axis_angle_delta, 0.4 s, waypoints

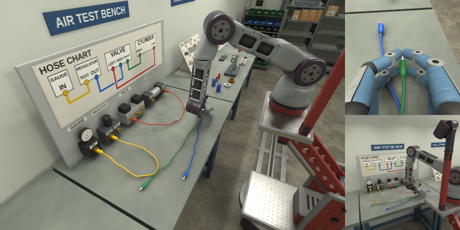R 583 4 877, -3 -81 -59, -100 4 0, 0, tips 18 -7 147, 18 8 147, -18 16 146, -18 -15 146. Camera 334 946 1556, 37 -71 -60, -88 -47 0

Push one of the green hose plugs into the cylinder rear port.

position: 0.0 0.0 -0.1; rotation: 0.50 0.58 0.65 0.1; thumb: 0.0 2.6 -1.8; index: 0.0 -3.7 -2.8; middle: 0.0 -3.8 -2.3; ring: 0.0 3.8 -2.4
